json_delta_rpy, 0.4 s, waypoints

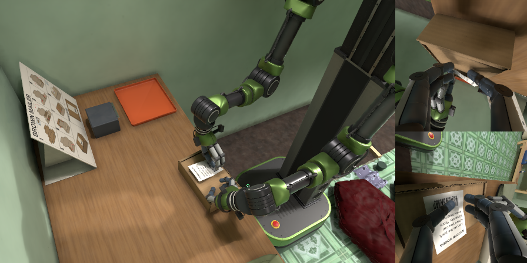R 518 -1 91, -13 60 -79, -17 77 62, 17, tips 0 -20 147, 12 14 147, -12 14 147. L 556 83 85, -20 -73 -65, 96 0 -29, 24, tips 0 20 145, 12 -21 147, -12 -21 146. Base. Camera 915 514 1019, -34 -56 -76, -88 46 5

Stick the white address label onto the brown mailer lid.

{"right": {"position": {"x": 1.7, "y": -29.1, "z": -5.0}, "rotation": {"roll": -0.3, "pitch": 0.5, "yaw": -0.1}, "grip": 0.21, "thumb": {"thumb_x": 0.0, "thumb_y": -8.8, "thumb_z": 1.9}, "index": {"index_x": 0.0, "index_y": 0.8, "index_z": -0.5}, "middle": {"middle_x": 0.0, "middle_y": 0.1, "middle_z": 0.0}}, "left": {"position": {"x": -2.7, "y": 0.9, "z": -9.7}, "rotation": {"roll": 0.6, "pitch": 1.1, "yaw": 0.0}, "grip": 0.29, "thumb": {"thumb_x": 0.0, "thumb_y": 12.4, "thumb_z": 3.2}, "index": {"index_x": 0.0, "index_y": 0.1, "index_z": -0.1}, "middle": {"middle_x": 0.0, "middle_y": 0.0, "middle_z": 0.8}}, "base": {"forward": 0.1, "left": 0.1, "turn_left": 0.0}}
